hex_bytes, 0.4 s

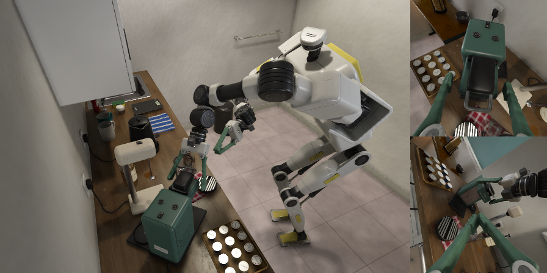R 40 726 842, -59 18 -79, -37 -92 7, 0. L -86 711 646, -25 77 -59, -92 0 39, 124. Camera 916, -1 61 79, 100 2 0

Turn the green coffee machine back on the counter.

800800800800800800FF97FD7FC8A380080080000E
